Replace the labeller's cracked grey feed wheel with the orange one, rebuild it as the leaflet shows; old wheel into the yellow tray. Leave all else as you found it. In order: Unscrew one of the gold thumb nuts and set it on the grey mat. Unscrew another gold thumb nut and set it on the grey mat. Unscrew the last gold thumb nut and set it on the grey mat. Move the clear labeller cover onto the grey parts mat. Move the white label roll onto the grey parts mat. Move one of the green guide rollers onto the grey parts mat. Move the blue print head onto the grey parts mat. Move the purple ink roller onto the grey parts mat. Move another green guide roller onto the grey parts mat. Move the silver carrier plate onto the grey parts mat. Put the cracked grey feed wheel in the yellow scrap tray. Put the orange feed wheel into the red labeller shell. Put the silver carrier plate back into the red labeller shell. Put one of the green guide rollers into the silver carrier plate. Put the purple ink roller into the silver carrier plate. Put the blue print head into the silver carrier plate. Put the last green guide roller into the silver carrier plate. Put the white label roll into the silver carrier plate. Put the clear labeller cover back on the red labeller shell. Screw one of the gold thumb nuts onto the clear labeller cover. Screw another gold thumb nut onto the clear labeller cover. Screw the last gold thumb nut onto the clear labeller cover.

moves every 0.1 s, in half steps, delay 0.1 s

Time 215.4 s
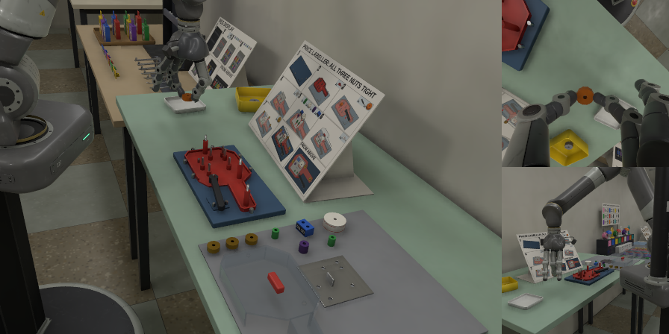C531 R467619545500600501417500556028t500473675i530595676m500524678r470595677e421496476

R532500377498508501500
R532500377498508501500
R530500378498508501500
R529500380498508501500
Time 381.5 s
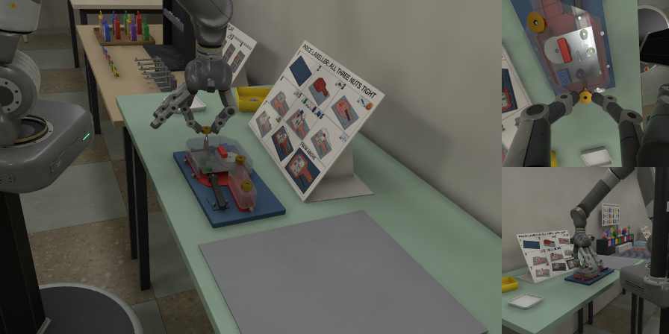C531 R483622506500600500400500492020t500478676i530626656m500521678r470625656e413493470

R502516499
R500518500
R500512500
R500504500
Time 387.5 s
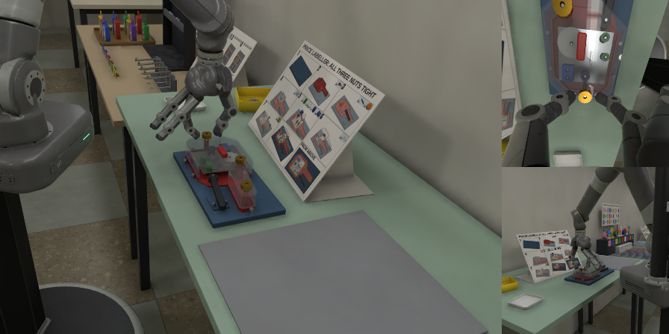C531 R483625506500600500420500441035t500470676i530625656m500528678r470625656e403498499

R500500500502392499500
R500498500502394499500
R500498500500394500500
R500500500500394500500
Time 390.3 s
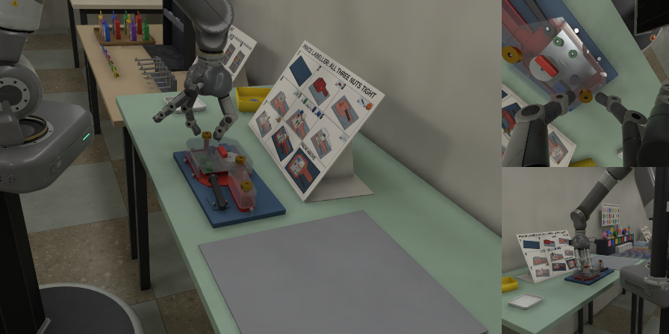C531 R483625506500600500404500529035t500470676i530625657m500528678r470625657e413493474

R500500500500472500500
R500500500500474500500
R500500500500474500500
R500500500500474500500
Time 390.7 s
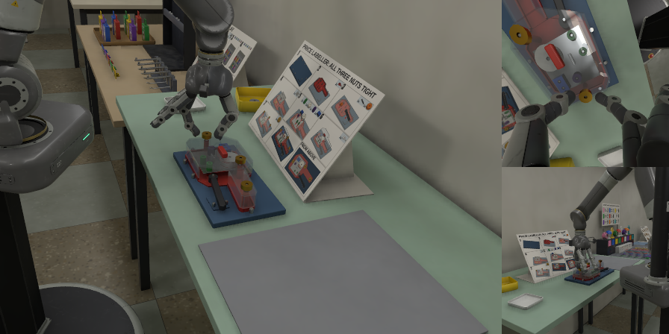C531 R483625506500600500400500507035t500470676i530625657m500528678r470625657e414493474

R500498500502474499500e502500489
R500498500502484499500
hold
hold
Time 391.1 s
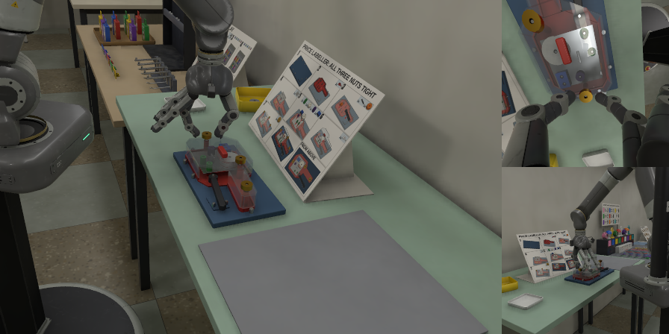C531 R483624506500600501400500492035t500470676i530625657m500528678r470625657e414493472

hold
hold
R498504501t500505500m500494500
R497506502498498501500
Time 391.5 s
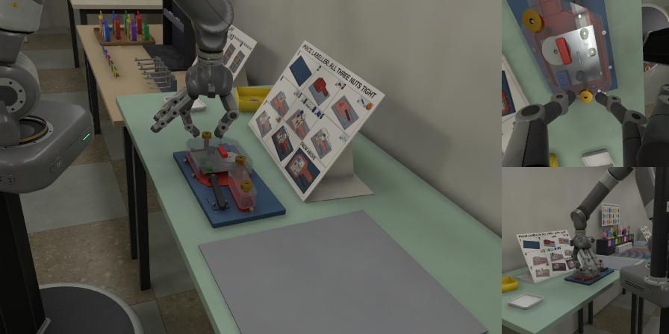C531 R483625506500600501400500492034t500470676i530625657m500528678r470625657e414493472

Rt500505500m500494500
Rt500505500m500494500
Rt500505500
Rt500503499i500499501m500495498r500499501
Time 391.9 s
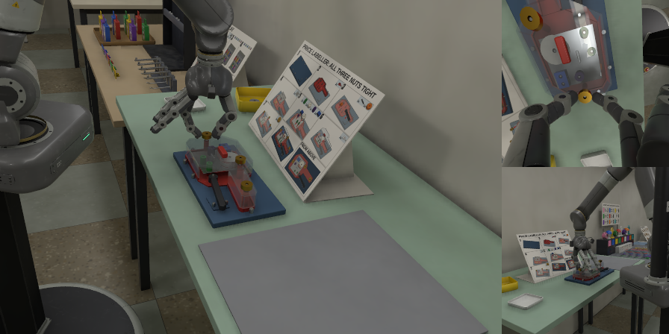C531 R483625506500600500400500491022t500476676i530625657m500521679r470625657e414494473

Rt500505498i500496503m500491496r500494505
Rt500508496i500492507m500487494r500493506
Rt500508497i500492507r500493506
Rt500509497i500492506m500487495r500492506
Ri500492506m500487496r500492506
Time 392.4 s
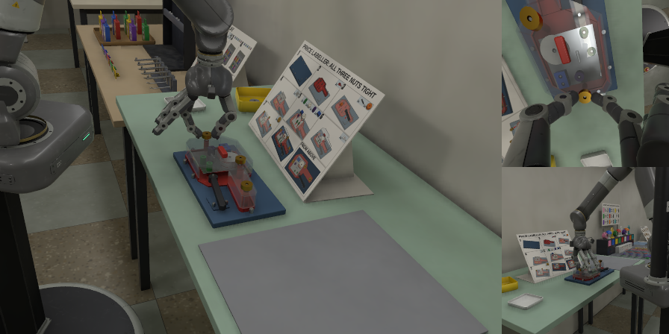C531 R483625506500600500400500491020t500476675i530618663m500520678r470618662e415494473

Ri500492505r500492506
Ri500504497r500506496
Rr500506496
Ri500506496
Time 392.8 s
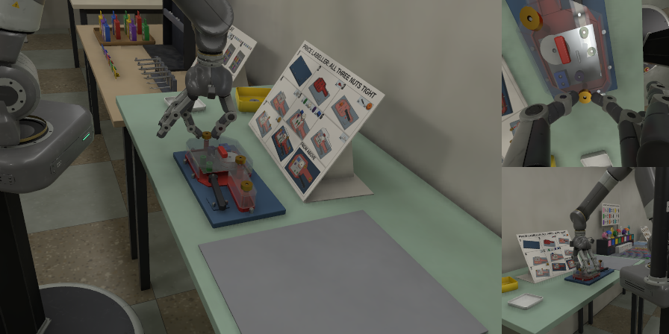C531 R483625506500600500400500491020t500476675i530613667m500520678r470615665e415494473

Ri500505496r500502498
Rr500502498
hold
Ri500504497r500504496
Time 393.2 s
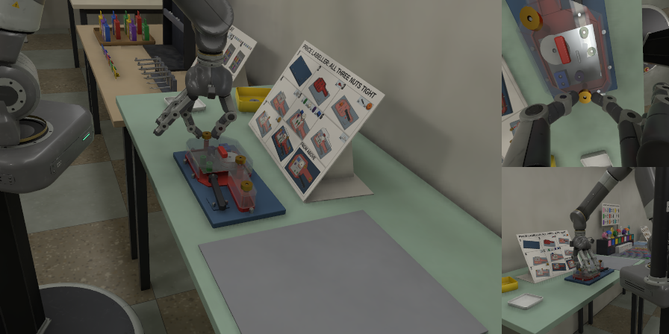C531 R483625506500600500400500491020t500476675i530619662m500520678r470619662e415494473

hold
hold
hold
R500500500500542500500i500504496r500505496
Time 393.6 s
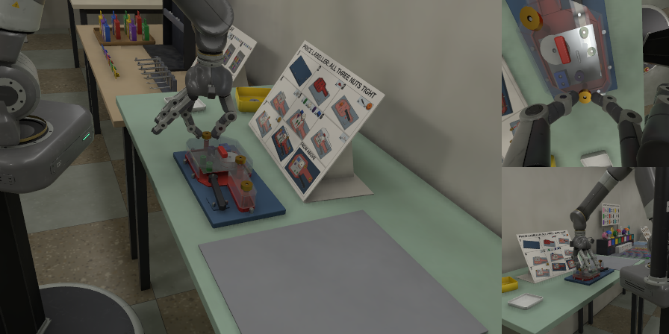C531 R483625506500600500400500491020t500476675i530622659m500520678r470622659e415494473

R500500500500584500500
R500500500499596498500
R500500500499596498500
R500500500500596500500
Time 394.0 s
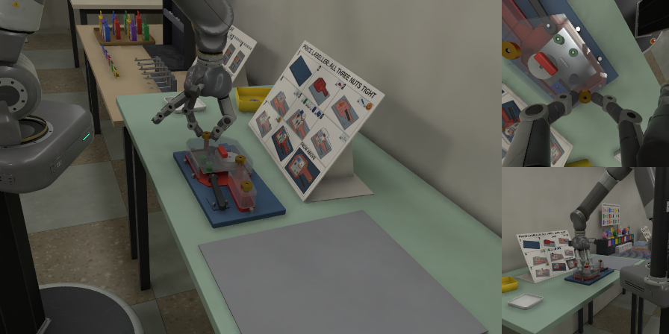C531 R483625506500600500413500549020t500476675i530626656m500520678r470627655e414494474

R500500500500596500500
R500500500500596500500
R500500500500596500500
R500500500500596500500
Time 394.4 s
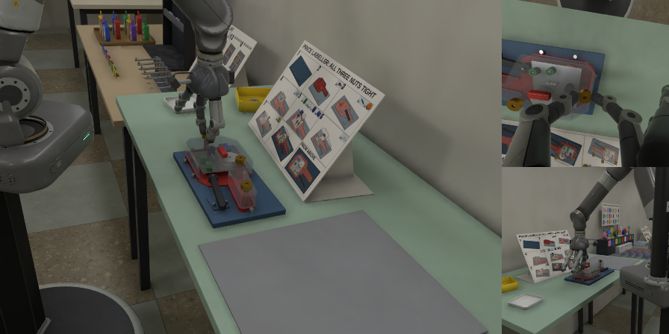C531 R483626506500600500470500595020t500476675i530626655m500520678r470627655e413494476

R500500500500598500500
R500500500500598500500
R500500500500598500500
R500500500500600500500
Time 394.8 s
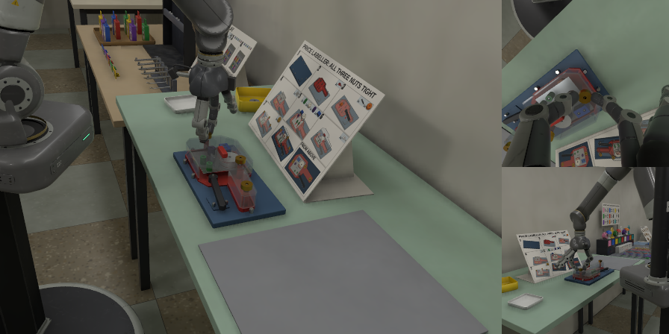C531 R483626506500600500545500589020t500476675i530626655m500520678r470627655e413494477

R500500500500600500500
R500500500500600500500e493500514
R499500498500600500500
R500500500500600500500
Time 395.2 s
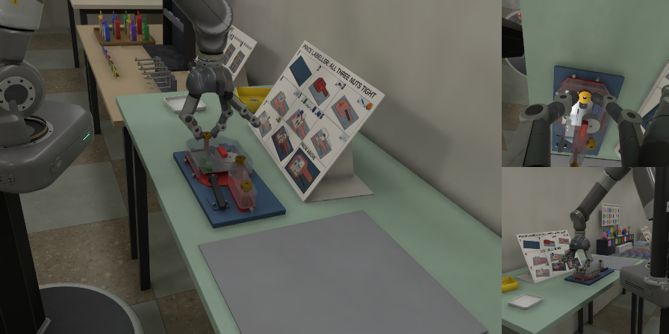C531 R483626506500600500595500532020t500476675i530626655m500520678r470627655e411494480

R500500500500600500500
R500500500500600500500
R500500500500600500500
R500500500500600500500
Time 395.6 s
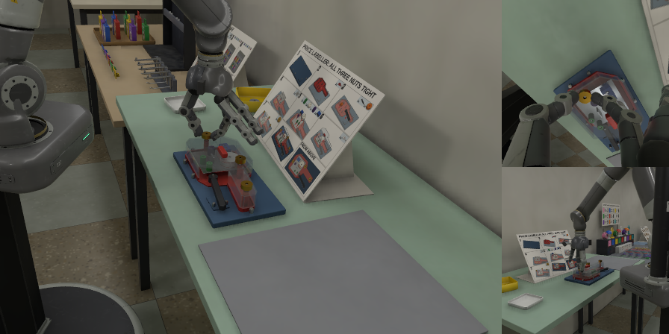C531 R483626506500600500589500455020t500476675i530626655m500520678r470627655e411494482

R500500500500600500500e490502518
R500500500500598500500
R498500501500598500500
R500500500500600500500
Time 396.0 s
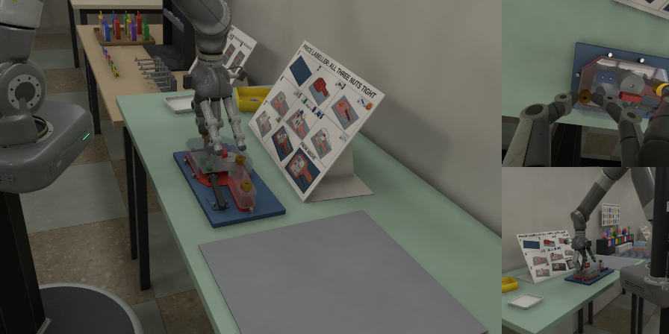C531 R483626506500600500532500405020t500477675i530626655m500520678r470627655e409495485

R500500500498604501500
R500500500500604500500
R500500500500604500500
R500500500500606500500e486508530
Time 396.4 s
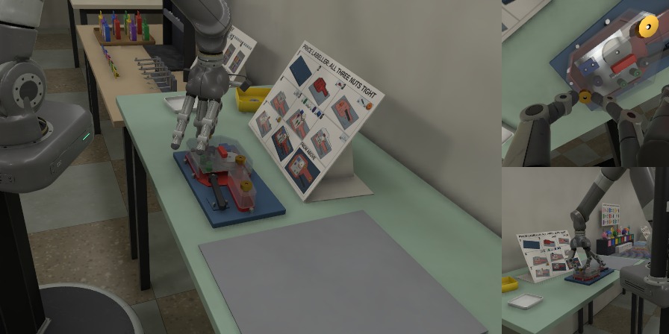C531 R483626506500600500454500411020t500477675i530626655m500520678r470627655e407496490

R500500500500608500500
R500498500500608500500
R500500500500608500500
R500500500498602501500
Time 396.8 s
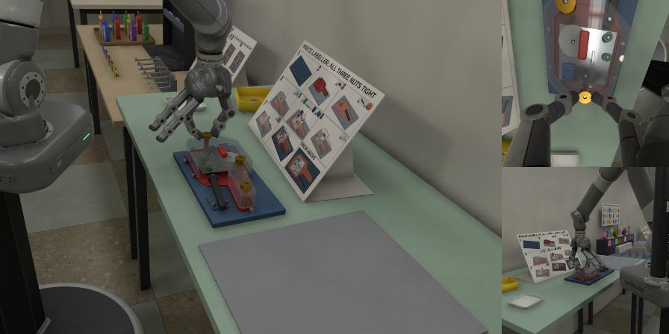C531 R483626506500600501403500476020t500477675i530626655m500520678r470627655e404498498

R500500500498576501500e480526564
R499500498500554500500e470542586
R500500500500546500500e466556598
R500500500500544500500e471570602
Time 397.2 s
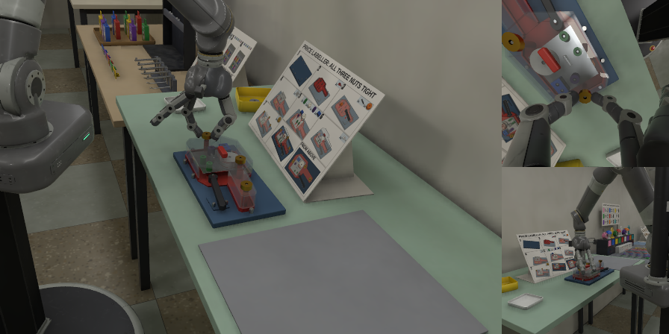C531 R483626506500600500405500532020t500477676i530626655m500520678r470627655e398507515

R500500500500536500500e478564584
R500500500
hold
R500500500500500500500
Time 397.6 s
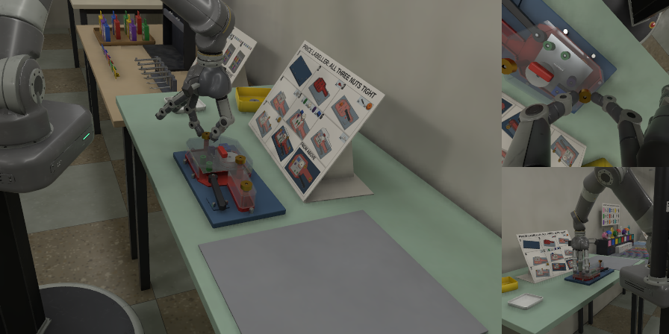C531 R483626506500600500414500551020t500477675i530626655m500520678r470627655e396515526

R500500500
hold
R500498500500498500500t500505499m500493498
Rt500501500m500499500e497508509
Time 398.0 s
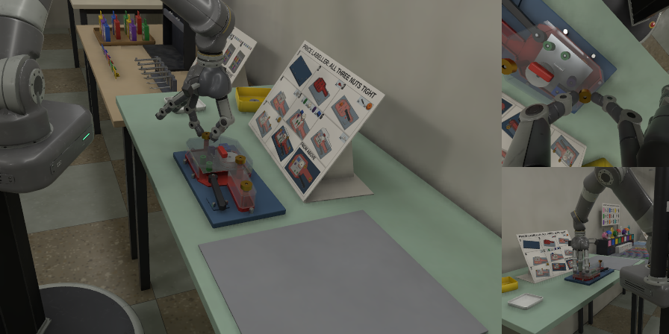C531 R483626506500600500414500551020t500477676i530626655m500520678r470627655e395515526

R500500500500496500500t500499500m500501500
R500500500500492500500t500497500m500502500
R499500498500484500500t500496500m500504500
R499500498500472500500t500494500m500507500
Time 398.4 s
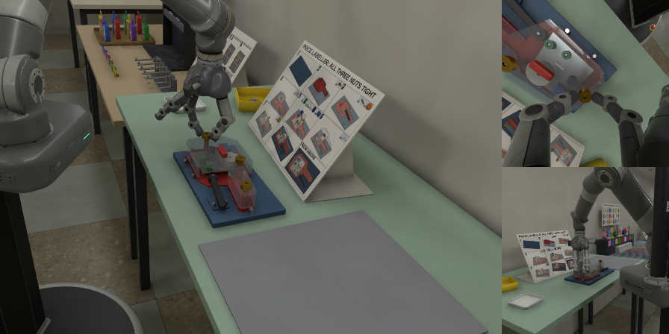C531 R483626506500600500411500546024t500474676i530626655m500522679r470627655e395515526

R500498500500448500500t500496500i500499501r500499501
R502496499500416500500
R501494497500394500500r500498501
R500496500500388500500i500499501r500499501
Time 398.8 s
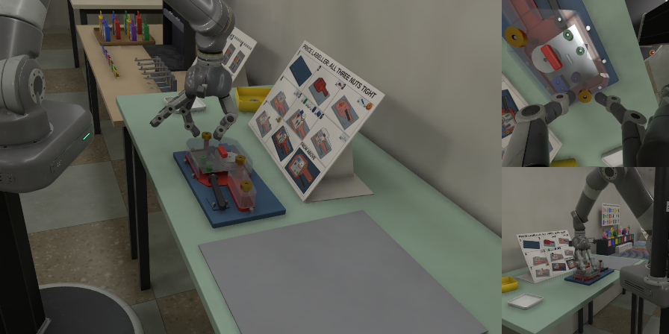C531 R483625506500600500400500496035t500470676i530626656m500528679r470626656e398507515

R500498500500386500500
R500500500500386500500
R500498500502388499500r500499501
R500498500502388499500
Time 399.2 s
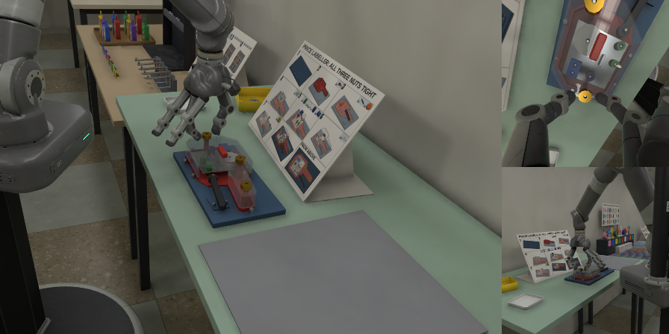C531 R483625506500600500440500420035t500470676i530625657m500529679r470625656e402499500

R500500500500388500500
R500500500500390500500
R500500500500392500500
R499500498500396500500
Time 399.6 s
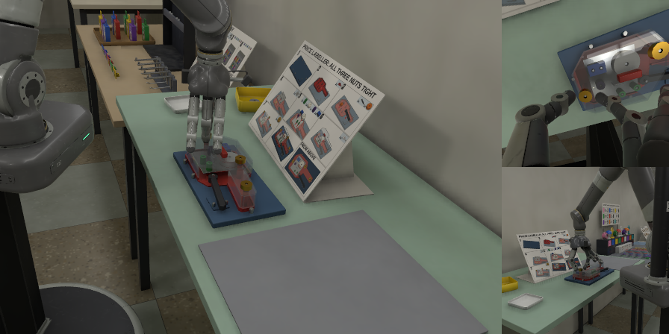C531 R483625506500600500523500403035t500470676i530625657m500529679r470625657e406496491

R499498498500398500500
R500498500500396500500
R500500500500398500500e507498486
R500500500500400500500
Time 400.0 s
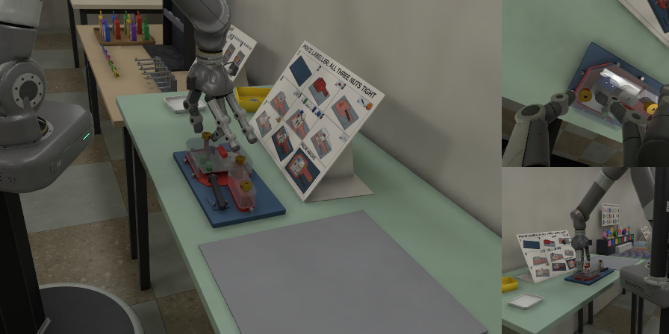C531 R483625506501600500587500450035t500470676i530625657m500529679r470625657e408495486

R499500498500400500500
R501500497500402500500
R500500500500402500500
R500500500500402500500
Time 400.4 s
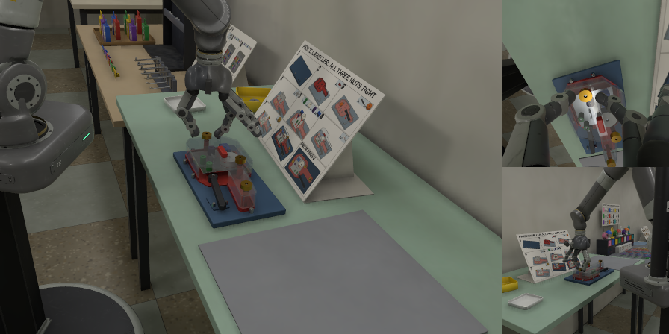C531 R483625506501600500597499526035t500470676i530625657m500529679r470625657e409494482

R500500500498402501500
R500500500498402501500
R500500500500402500500e504500495
R500500500501402502500
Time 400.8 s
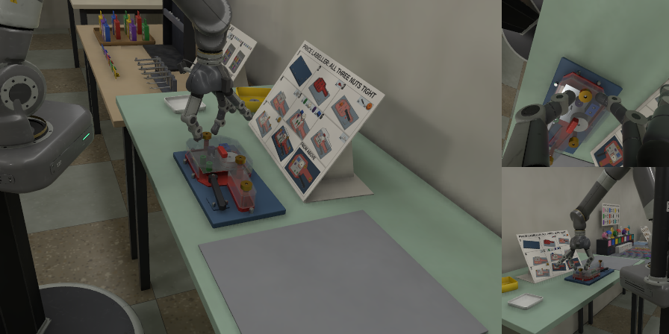C531 R483625506500600500551500586035t500470676i530625657m500529679r470625657e411494480

R500500500500400500500
R502500499500400500500
R499500498500402500500
R500500500500402500500
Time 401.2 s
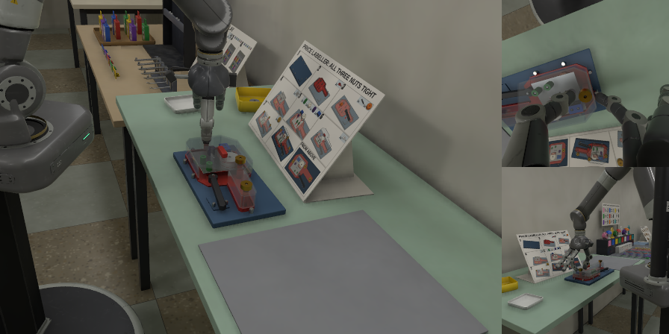C531 R483625506500600500476500597035t500470676i530625657m500529679r470625657e412493477

R500500500500402500500
R500500500500402500500
R500500500500404500500e501500497
R500500500500428500500
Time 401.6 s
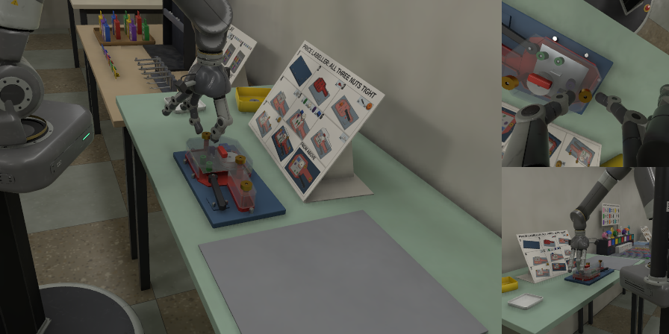C531 R483625506500600500415500553035t500470676i530625657m500529679r470625657e413493476

R500500500500460500500
R502500499500474500500
R502500499500478500500
R500500500500478500500
